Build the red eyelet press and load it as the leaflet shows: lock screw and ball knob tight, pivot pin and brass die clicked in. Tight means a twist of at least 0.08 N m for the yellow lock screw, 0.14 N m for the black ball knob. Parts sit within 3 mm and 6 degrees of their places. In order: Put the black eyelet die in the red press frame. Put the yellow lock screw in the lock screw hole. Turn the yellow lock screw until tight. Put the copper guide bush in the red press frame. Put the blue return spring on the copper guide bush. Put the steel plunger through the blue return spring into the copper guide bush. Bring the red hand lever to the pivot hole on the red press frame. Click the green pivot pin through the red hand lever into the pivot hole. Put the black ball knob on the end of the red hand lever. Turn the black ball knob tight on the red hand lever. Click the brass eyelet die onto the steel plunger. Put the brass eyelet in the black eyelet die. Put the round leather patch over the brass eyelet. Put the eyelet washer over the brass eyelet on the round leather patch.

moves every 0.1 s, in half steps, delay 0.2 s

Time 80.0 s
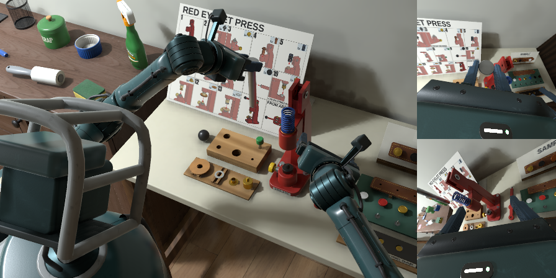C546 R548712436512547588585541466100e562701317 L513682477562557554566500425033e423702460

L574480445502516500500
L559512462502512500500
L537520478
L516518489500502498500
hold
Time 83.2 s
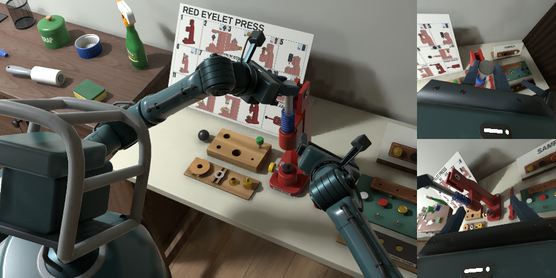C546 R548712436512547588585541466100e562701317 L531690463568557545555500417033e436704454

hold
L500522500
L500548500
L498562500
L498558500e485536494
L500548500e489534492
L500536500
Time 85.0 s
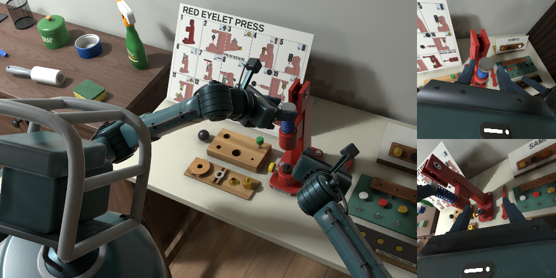C546 R548723438521551583585533458070e561706322 L529705461569557545555499417048e430714454

R501610516482518479500 L468518467500498502500
R501604516483518481500 L488510488
R500588512485514484500
R500566510490510487500
R501538504494506491500
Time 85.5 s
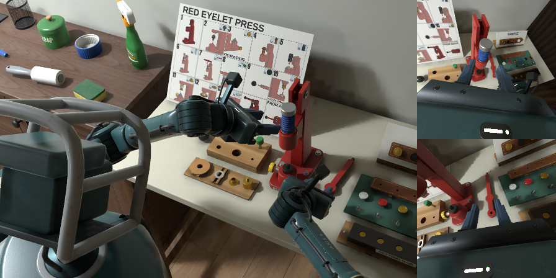C546 R548755442546558568580507440036e553718335 L519705452568557545556500417048e425716454

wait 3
R500500500
hold
hold
R512522514
R523544529498500502500
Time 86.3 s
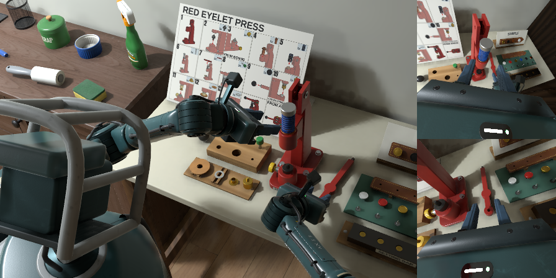C546 R548762443551557564578500437036e549722339 L518705452568558545556500417048e425716454

R528546532
R523532529
R513516518
R505506507500500500472
hold
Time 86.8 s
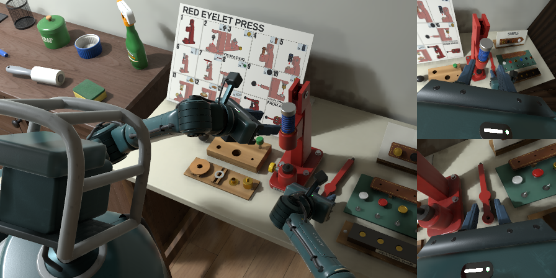C546 R554770449551558563578500437036e546724344 L518706452568558545556500417048e426716454

hold
hold
hold
hold
R498494498 L498502498502502500488
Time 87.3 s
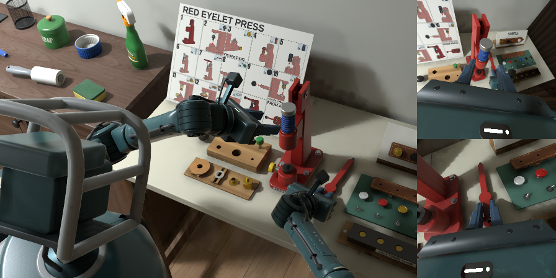C546 R554771450551558563578500437016e546724344 L518705452568558545556500417048e426716454

R492462487501498496500 L491518493514514500500
R483430470503494491500 L484536486528528499500
R460426444504480475500 L474550480540538497500e414532506
R436446419505468459500 L470556477548542496500e401532502
R422464406506460450500 L469558473552544495500
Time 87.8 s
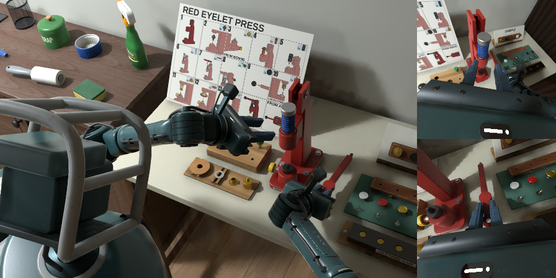C546 R552764447551557565579499439016e548722341 L517709450572553544547508412036e419718455

R420472406505458446500 L469554473554542495500
R428474421507456444500 L469552473556538495500
R439472439507454444500 L469550473558536493500
R453472459507454442500 L471546474559532490500e425496490
R461472474507454442500 L469544473559530490500e435498486
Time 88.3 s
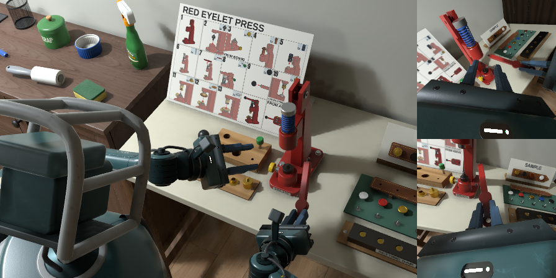C546 R533754423542530586587459471016e555720321 L508725443590529533513554417036e393724455

R470472489507454442500 L469540473561526488500
R475472498507454442500 L469536473561524486500
R483472505507456444500 L471530472560520484500
R487474508508458448500 L473526474558516482500
R490474514507458446500 L476524476552514483500e464538451
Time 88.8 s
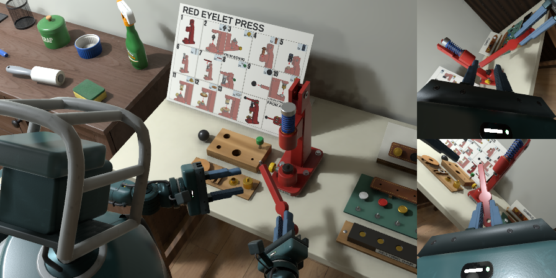C546 R524747419512510599560420501016e559713310 L500736436598505518504590456036e376726449

R490476516507456446500 L478522479546512486500
R492476515507456446500e511462502 L486514486531506491500
R492478515507458446500e511460514
R494482513507464454500e510460521
R495488509506472464500e508460525
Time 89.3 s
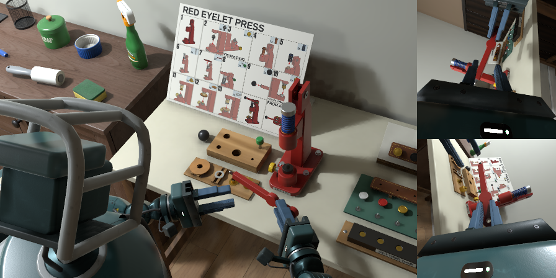C546 R522741422475508596512401511016e562703308 L495742431599489507512599492036e368733440

R497492505505484479500
hold
hold
hold
hold
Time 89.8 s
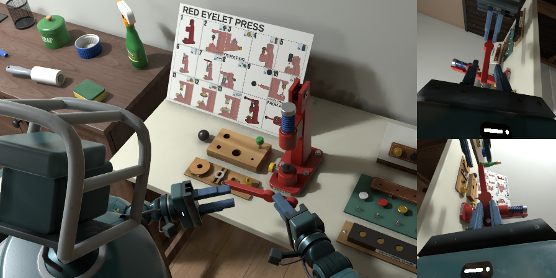C546 R521738424461513591488401508016e563695312 L495741431599489508512599492036e368733440

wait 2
L526498500
L553496501
L561494502498500500500
L547496502
L526498500
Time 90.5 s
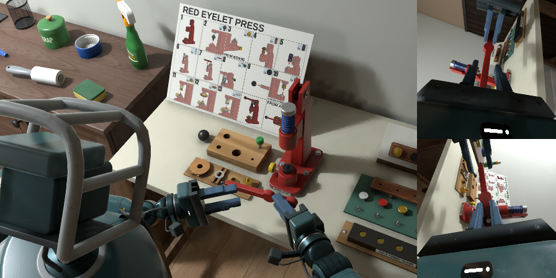C546 R521738424461512591488401508016e563695312 L500741431599488508512599492036e373736439

hold
hold
hold
L500500500500500500471
hold
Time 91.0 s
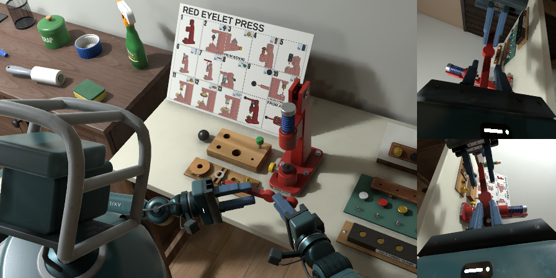C546 R521738424461512591488401508016e563695312 L507740431599489508512599491036e379739439

hold
hold
hold
hold
hold
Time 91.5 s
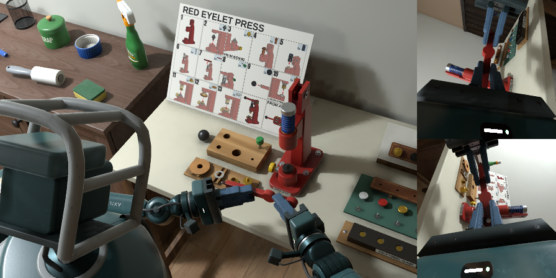C546 R521738424461512591488401508016e563695312 L507740431599489508512599491016e379739439

hold
hold
hold
R500498500500500500527
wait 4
L500496500
R502500489499502506500 L484496513496498499500
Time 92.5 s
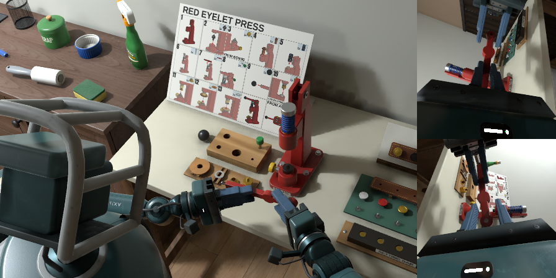C546 R521738424461512591488401508043e563695312 L507741431599489507511599491016e379739439

R510498474498510514500 L458496537486496500500
R509498482496518523500 L448492551472496501500
R496500513493524532500 L460482553460494501500
R484506537492526536500 L474478549453492500500
R480510548490528540500e491548542 L478474552447490499500
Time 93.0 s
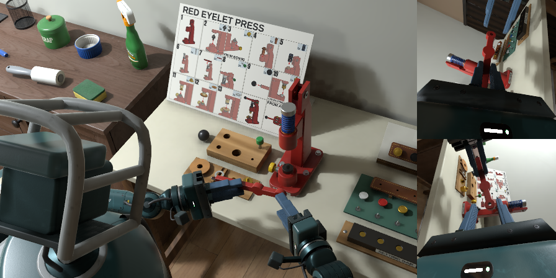C546 R523738421467510594498401510043e563697307 L500740437599491511511598481016e371735440

R479510554489532546500 L475470557441488498500
R476512561488536549491 L474466561437486498500
R476516565486538551500 L474464563433484497500
R479516568485540555500 L474462563430482493500
R483516572485542557500 L474460563429480489500
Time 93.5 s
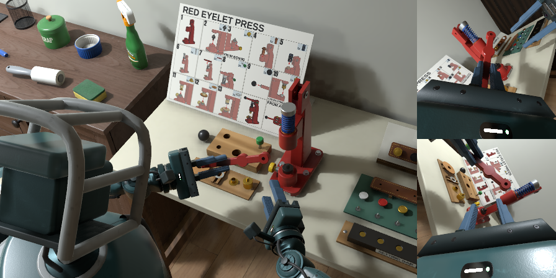C546 R517740434489510599539409514043e560708320 L493733452597500523515576437016e365725445

R486516575485542557500 L476458563431478487500
R493518578485542557500 L478456562431476487500
R497516582485542557500 L480454560431474485500
R500516585485540555500 L480454560434472482500
R502514587487540555500 L481454556438472482500
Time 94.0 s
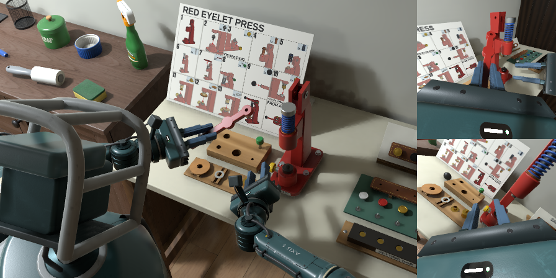C546 R512744454517525595582442501034e550716345 L486723469592512538535522409016e360712449

R504514586487542555500 L484460547445476485500
R503514581486540553500 L489468534460482488500
R501512569489534546500 L495484519479490493500
R503508552494526536500 L499494506
R503502528497514519500
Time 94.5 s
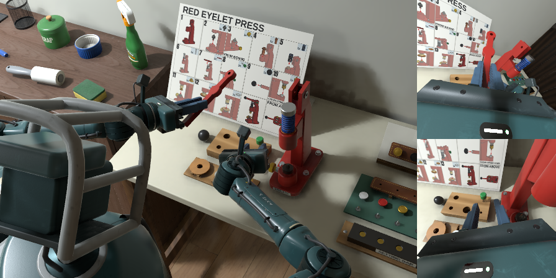C546 R512748474530547583595482475034e532718366 L481713481585523548553472420016e360705452

hold
hold
R502500500 L500498498
hold
hold
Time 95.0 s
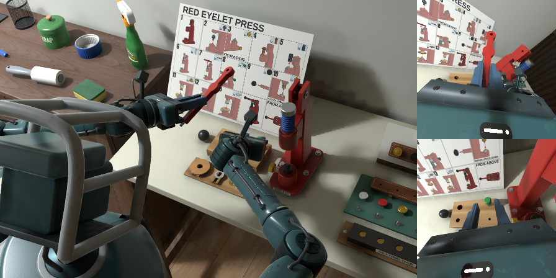C546 R512750483531558575592501461034e525717373 L481712483584524549555466423016e360704452

hold
R509520517
R516540534
R517542540
R514530536
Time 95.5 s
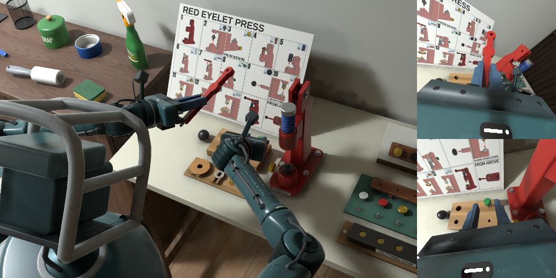C546 R513753485532558575592501461034e524717373 L481712483584524549555467423016e360704452

R510516521
R503504508502500500477
hold
R500500500500500500500
hold
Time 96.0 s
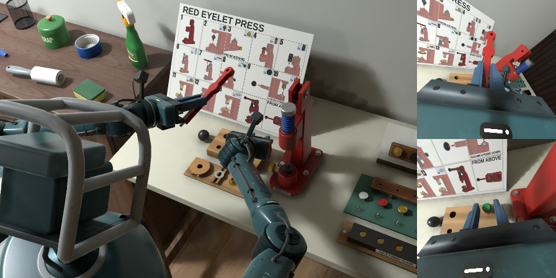C546 R516758491532557576592501461027e516716377 L481712483584524549555467423016e360704452

hold
hold
R500492500
R500454500
R499416496
R492426475501502506500
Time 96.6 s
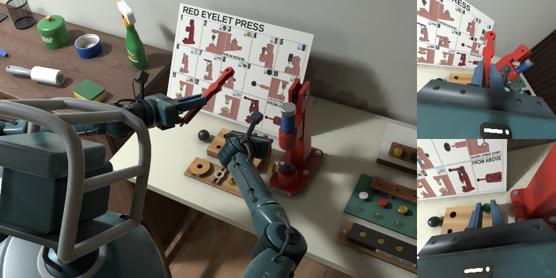C546 R516757491532558575592501461019e516716377 L481712483584524549555467423016e360704452

R482458450504504512500 L502496498497500496500
R471472422507506519500 L510484486482498489500
R468466402509506527500 L520468472466494479500
R484458391512508537500 L530456461455492471500
R508452391514512546500 L533452456446492466500
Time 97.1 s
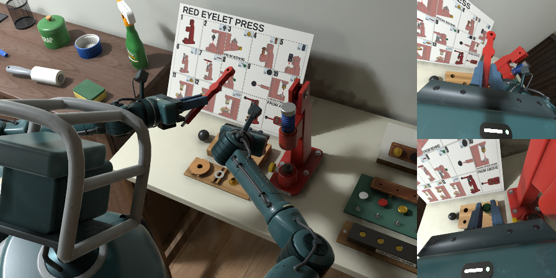C546 R512743482529558576591509459019e528715371 L482711482584524548554461426016e361705452

R541448402515514554500 L537448453442492465500
R568444418518514558500 L539448453442490465500
R583444427518514560500 L545452456442490465500
R590444434520516562500 L550454459441490463500
R596442454521516563500 L555456463441490463500
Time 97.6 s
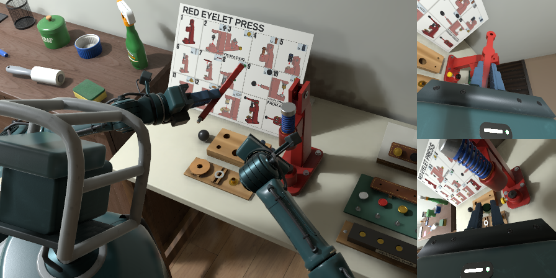C546 R519728454510555583570555455019e545722348 L492698469587522544539415466016e373713455

R599440475521516567500 L559460466441492463500
R599442512521516567500 L566464469443492463500
R597446545521516565500 L572466470445490464500
R585452563520516560500 L582478468457494475500
R570460567519514552500 L586492468473496482500
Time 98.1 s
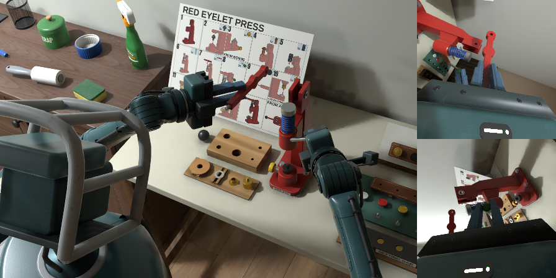C546 R545712448494540591519591462019e552722329 L508687460590516541508402519016e399726454

R535474563512510537500 L567508475488498490500
R503484556505506519500 L540518485497500496500
R490494536501504508500 L515514495
hold
hold
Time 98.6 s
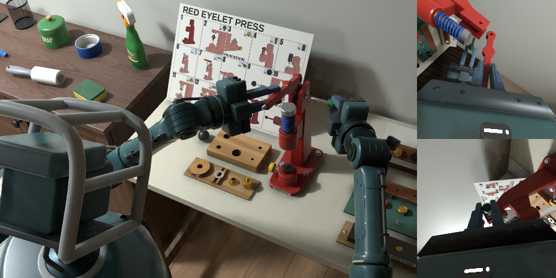C546 R556704464490527596483594472019e549720343 L524688455590513541497407537016e421731447

L500498498
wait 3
L500500500
L500506500
R500498500 L500510500
L498508502
